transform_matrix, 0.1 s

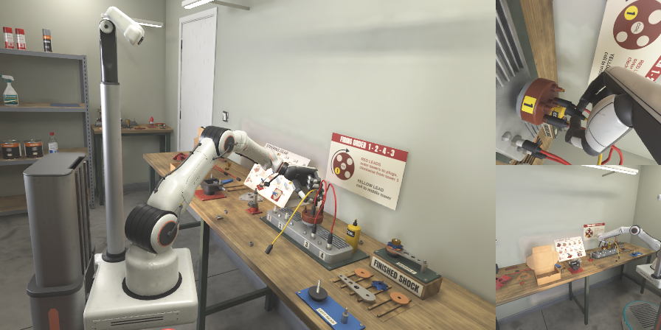R 736 304 179, 24 -85 -47, 96 27 1, 3, tips 28 48 155, 26 81 157, 9 64 89, -14 62 79, -31 60 71. Base. Camera 85 -852 681, 26 93 -27, 97 -25 8
matrix: -0.121 0.963 0.242 0.736 0.455 0.270 -0.848 0.304 -0.882 0.007 -0.471 0.179; gripper: 0.003; thumb: 0.028 0.048 0.155; index: 0.026 0.081 0.157; middle: 0.009 0.064 0.089; ring: -0.014 0.062 0.079; little: -0.031 0.060 0.071
base: 0.000 0.000 0.000

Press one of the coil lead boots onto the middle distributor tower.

matrix: -0.122 0.963 0.242 0.737 0.455 0.270 -0.849 0.304 -0.882 0.007 -0.471 0.179; gripper: 0.000; thumb: 0.027 0.057 0.151; index: 0.027 0.074 0.153; ring: -0.015 0.062 0.078; little: -0.031 0.060 0.072
